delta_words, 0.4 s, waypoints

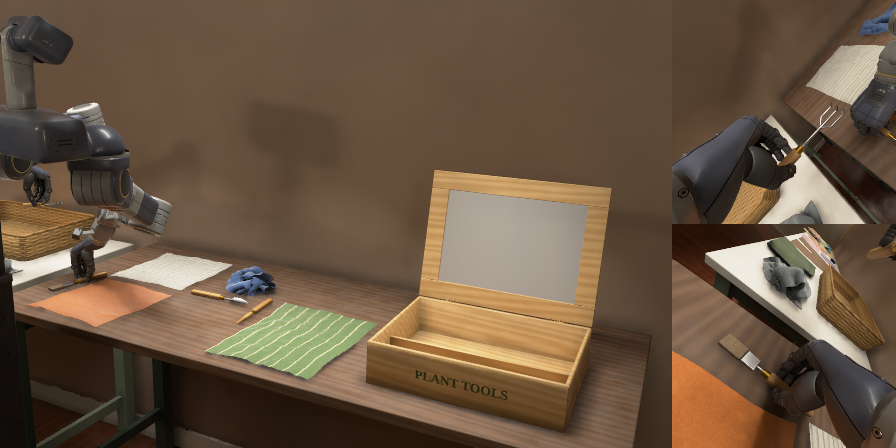R -745 704 1997, 0 100 0, -87 0 50, 12, tips 16 31 124, 21 59 125, 4 58 125, -12 55 122, -28 56 109. L -908 496 2101, 0 100 0, -68 0 -74, 12, tips 16 -32 125, 21 -60 126, 4 -58 124, -12 -55 122, -28 -56 109. Base. Camera 1538, 1 25 97, 100 -2 0

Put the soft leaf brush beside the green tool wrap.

R up 12 close 12t501517495i500491497m500496499r500497499l500499500 L right 6 down 1 near 2 close 11t501483495i499510497m501508496r500501500l500500500 B500500500
